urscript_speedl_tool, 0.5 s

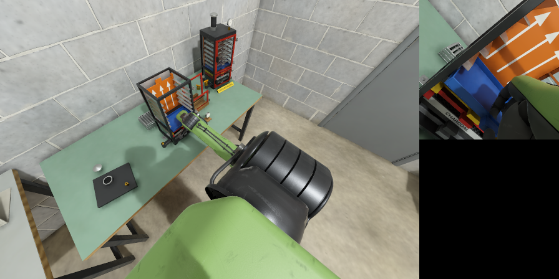R -140 643 538, 10 94 34, -68 -18 71, 5, tips 16 32 107, 19 60 109, 6 44 66, -10 37 59. Base. Head -49 57. Camera 1521, 0 83 55, 100 0 0

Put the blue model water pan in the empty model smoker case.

speedl(in_tool([0.001, 0.000, 0.001, 0.01, 0.00, -0.01]), a=5)
rq_move(228)
set_thumb([-0.007, -0.039, 0.020])
set_index([-0.005, 0.042, 0.022])
set_middle([0.000, 0.000, 0.000])
set_ring([0.000, 0.000, 0.000])
set_base([0.000, 0.000, 0.000])
set_head([0.00, 0.00])
